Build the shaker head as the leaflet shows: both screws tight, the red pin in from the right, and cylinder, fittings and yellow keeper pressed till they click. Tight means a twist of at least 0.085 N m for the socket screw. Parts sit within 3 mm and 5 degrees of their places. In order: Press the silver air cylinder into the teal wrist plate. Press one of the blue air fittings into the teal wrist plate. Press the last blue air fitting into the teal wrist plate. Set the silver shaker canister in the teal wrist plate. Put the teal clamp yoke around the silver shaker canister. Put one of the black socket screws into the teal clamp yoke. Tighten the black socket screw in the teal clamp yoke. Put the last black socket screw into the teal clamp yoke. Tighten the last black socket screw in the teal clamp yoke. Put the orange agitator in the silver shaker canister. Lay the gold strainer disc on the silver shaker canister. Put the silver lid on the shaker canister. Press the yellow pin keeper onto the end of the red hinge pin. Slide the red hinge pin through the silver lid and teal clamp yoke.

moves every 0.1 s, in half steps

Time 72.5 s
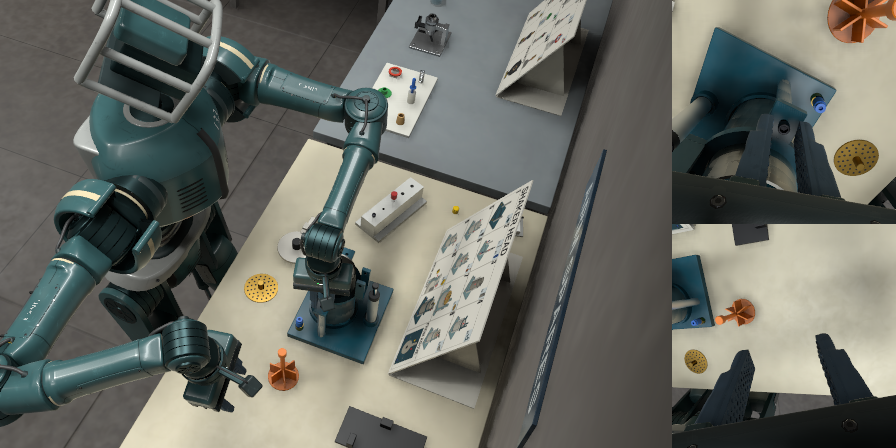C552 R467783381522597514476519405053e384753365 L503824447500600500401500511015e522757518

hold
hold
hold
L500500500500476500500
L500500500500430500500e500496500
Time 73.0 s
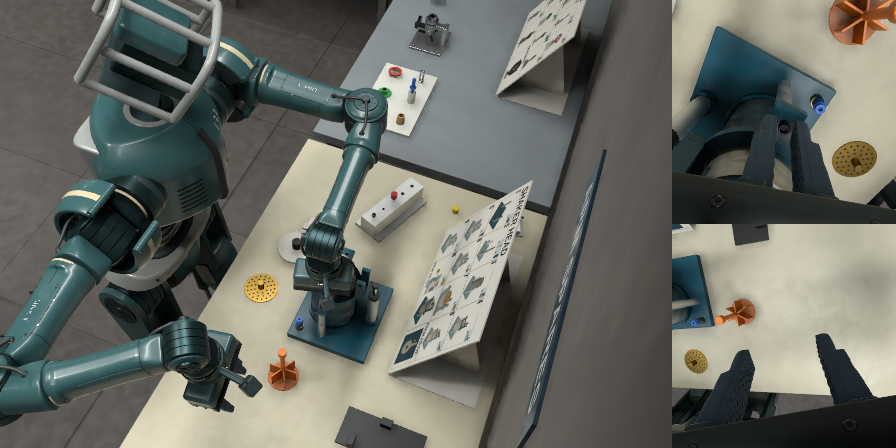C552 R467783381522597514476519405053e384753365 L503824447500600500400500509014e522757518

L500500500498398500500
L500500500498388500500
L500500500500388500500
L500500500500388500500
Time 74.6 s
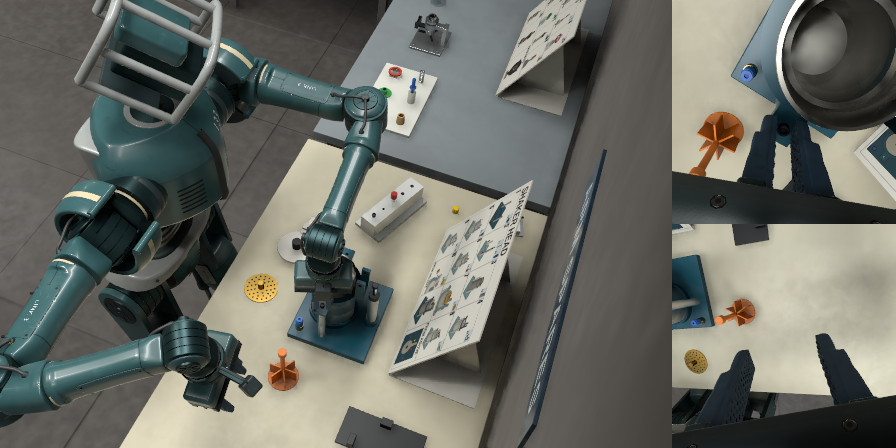C552 R467783381522597514476519405053e384753365 L503823446499600500599501512014e522755518

L500500500500388498500
L500500500500388498500
L500500500500388500500e500494500
L500498500500386500500
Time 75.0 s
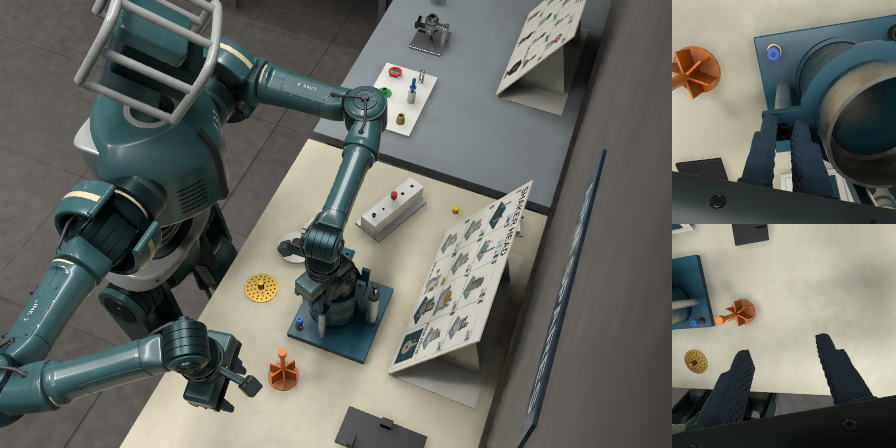C552 R467783381522597514476519405053e384753365 L503823446500600500558500581014e522755518

L500500500500386500500
L500500500500388500500
L500500500500388500500
L500500500500386500500
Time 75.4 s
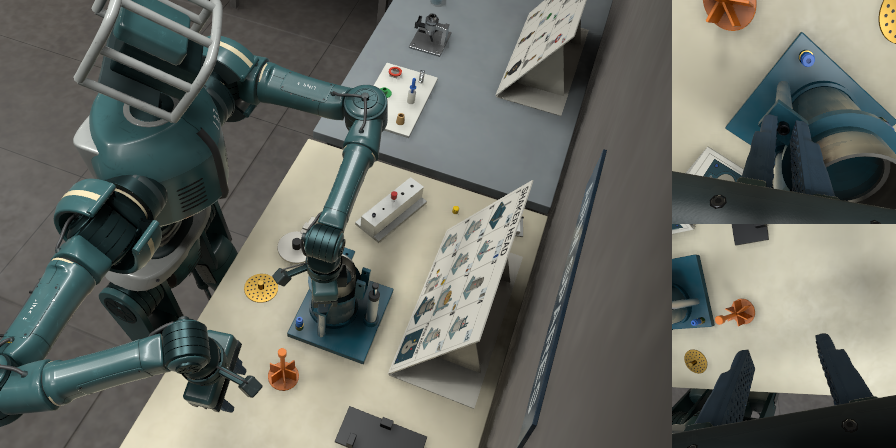C552 R467783381521597514476519405053e384752365 L503823446499600500478500598014e522754518

L500500500500386500500
L500498500500386498500e500490502
L500500500500412498500
L500500500500458500500
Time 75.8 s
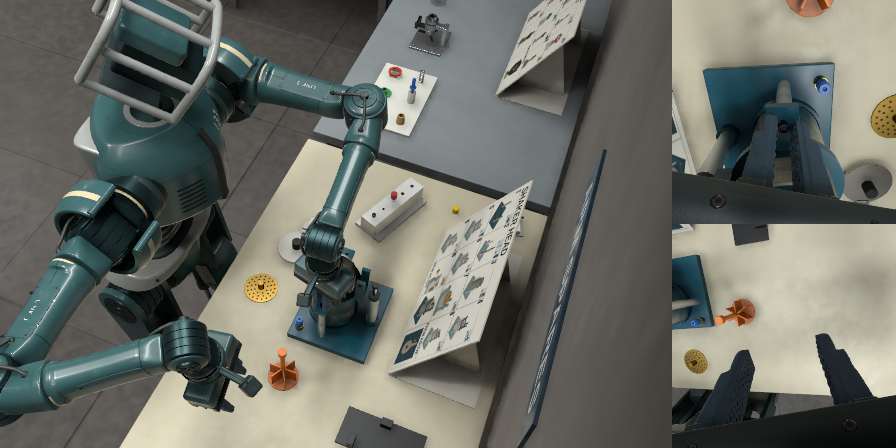C552 R467783381522597514476519405053e384753365 L502823446500600500416500555014e522753518

hold
hold
L500500500500500500500
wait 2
L500500500500500500486
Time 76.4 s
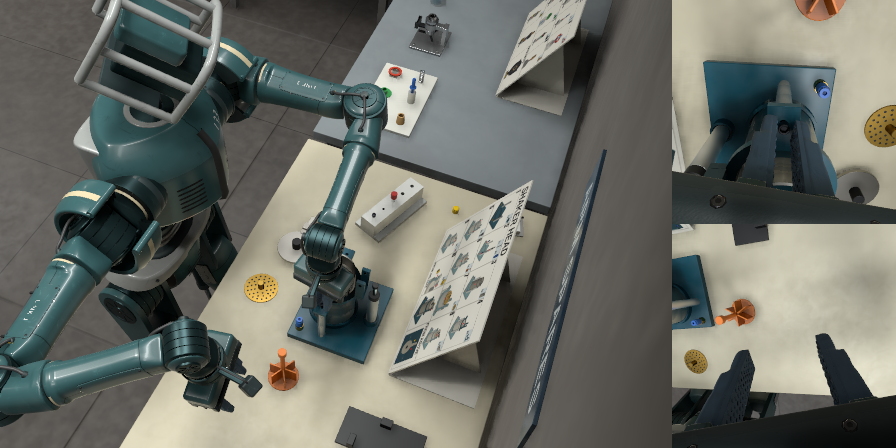C552 R467783381522597514476519405053e384753365 L503823446499600500414500550014e522753518

hold
hold
hold
L500500500500526500500
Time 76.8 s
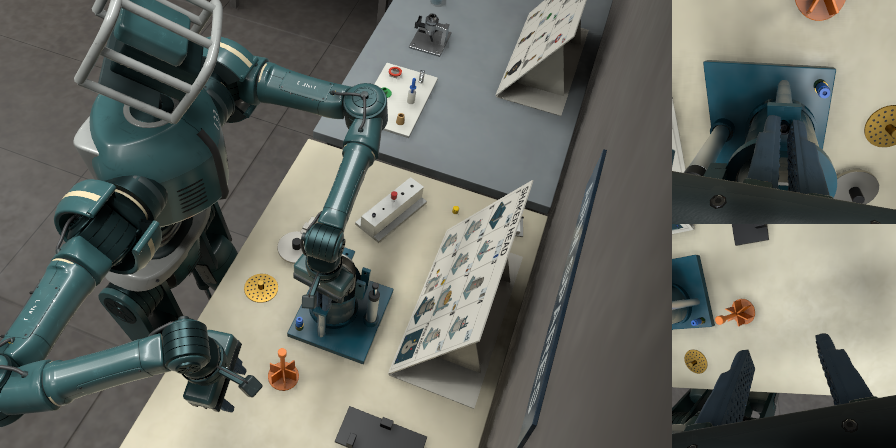C552 R467783381522597514476519405053e384753365 L503823446500600500413500550008e522753518

L500500500500570500500
L500500500500602500500
L500500500500612500500
L498500500500612500500
